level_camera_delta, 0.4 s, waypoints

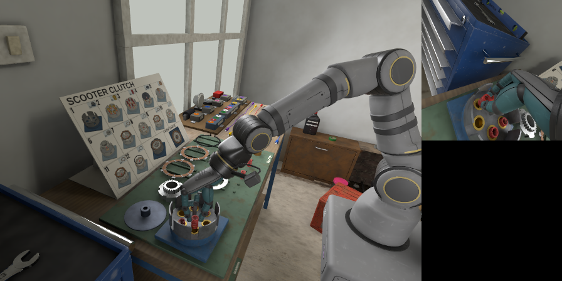R -7 376 375, 0 99 -17, -100 -1 -7, 4, tips 13 27 105, 13 50 106, 6 36 55. Base. Camera 1279, 3 45 89, 100 -7 0

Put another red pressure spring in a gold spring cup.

R500504499499500500496t501509497i501491497m500500500 B500500500
